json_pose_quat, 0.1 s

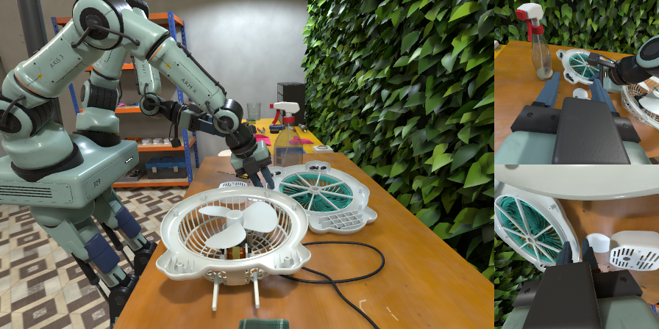R 551 -138 817, 39 22 -89, -92 10 -38, 22. L 437 -38 957, 94 -13 -31, -14 -99 0, 62. Camera 517 -788 1111, -2 94 -34, 100 1 -4
{"right": {"position": [0.551, -0.138, 0.817], "rotation": [0.224, -0.668, 0.707, -0.058], "gripper": 0.022}, "left": {"position": [0.437, -0.038, 0.957], "rotation": [0.041, 0.807, -0.057, 0.586], "gripper": 0.062}}

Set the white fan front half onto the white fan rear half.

{"right": {"position": [0.554, -0.136, 0.809], "rotation": [0.224, -0.668, 0.707, -0.059]}}
